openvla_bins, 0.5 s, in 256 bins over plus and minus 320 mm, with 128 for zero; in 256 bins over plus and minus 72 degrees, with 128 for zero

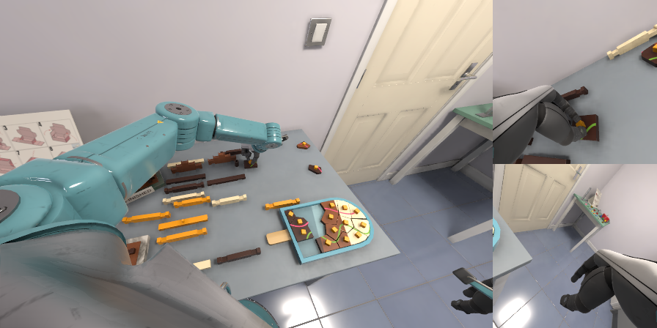R 472 292 354, 0 69 72, 91 -30 29, 18, tips 16 24 125, 15 70 125, 7 44 74. L 18 -17 729, 0 69 72, 69 52 -50, 4, tips 15 -32 124, 16 -58 126, 7 -44 70. Base. Head 32 46. Camera 551, 0 -69 -72

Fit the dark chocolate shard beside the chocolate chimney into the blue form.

128 128 128 128 128 128 47 128 128 128 128 128 128 128 128 128 134 127 109 128 145 147 0 128 128 128 128 128 128 128 128 128 128 128 128 128 128
